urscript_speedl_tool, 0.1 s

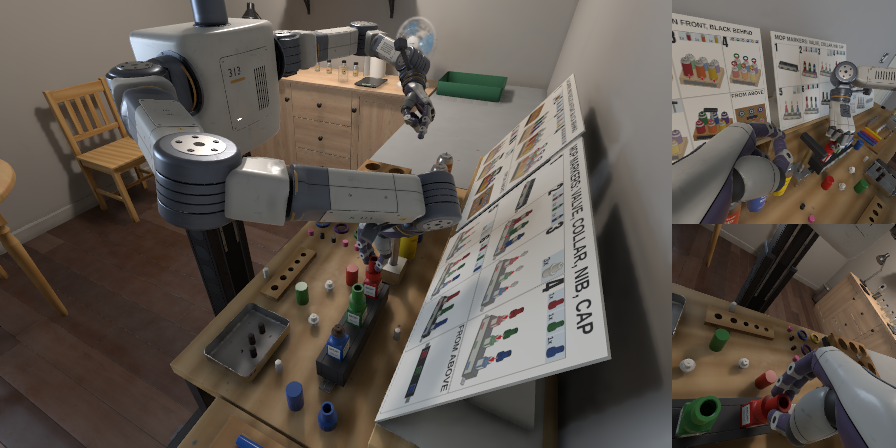R 74 465 501, 1 100 1, -53 -1 84, 12, tips 16 32 124, 24 59 126, 6 59 125, -10 42 56, -22 41 51. L 159 316 805, -56 64 -52, -68 0 74, 0, tips 33 -78 95, 28 -110 121, 5 -40 64, -9 -38 59, -22 -37 55. Base. Camera 601, 0 60 80, 100 1 0

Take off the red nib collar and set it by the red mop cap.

speedl(in_tool([0.000, 0.005, -0.002, 0.00, -0.04, -1.99]), a=5) # right
rq_move(255) # right
set_thumb([0.000, 0.000, 0.000]) # right
set_index([0.000, 0.000, 0.000]) # right
set_middle([0.000, 0.000, 0.000]) # right
set_ring([0.000, 0.000, 0.000]) # right
set_little([0.000, 0.000, 0.000]) # right
speedl(in_tool([0.000, 0.000, 0.000, 0.00, 0.00, 0.00]), a=5) # left
rq_move(255) # left
set_thumb([0.000, 0.000, 0.000]) # left
set_index([0.000, 0.000, 0.000]) # left
set_middle([0.000, 0.000, 0.000]) # left
set_ring([0.000, 0.000, 0.000]) # left
set_little([0.000, 0.000, 0.000]) # left
set_base([0.000, 0.000, 0.00])
